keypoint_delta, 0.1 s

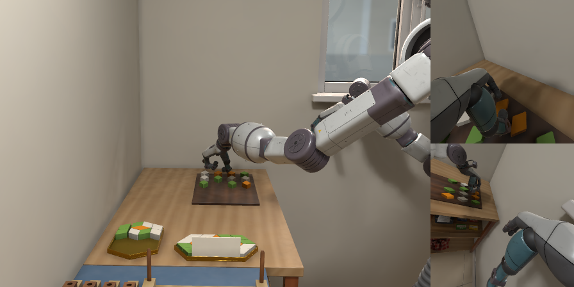R 502 380 2019, 0 100 1, -83 0 56, 119, tips 21 -14 152, 30 130 154, 6 130 155. L 22 529 2001, 20 92 33, 85 0 -52, 19, tips 24 -31 134, 25 -86 136, 9 -55 93. Base. Camera 1384, 0 20 98, 100 -1 0

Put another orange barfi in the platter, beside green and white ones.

R500500500t500500500 L500503500496499502504499498t500498500i500502500m499500500
